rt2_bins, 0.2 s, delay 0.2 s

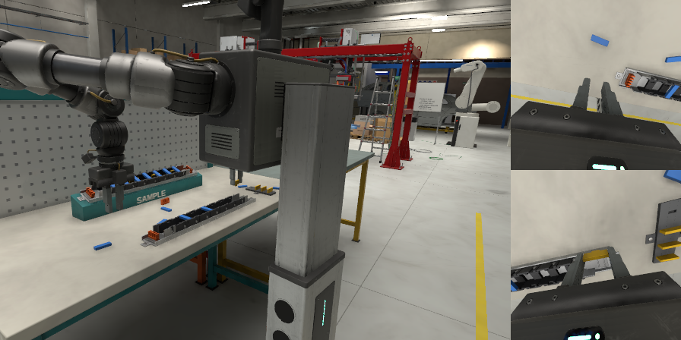R 456 -318 85, 0 0 -100, 11 -99 0, 43. L 352 300 146, 0 0 -100, 11 -99 0, 22. Base. Camera -505 712 476, 62 -75 -23, -76 -64 4

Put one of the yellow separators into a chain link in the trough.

0 117 165 128 128 128 128 177 128 128 128 128 128 128 203 128 128 128
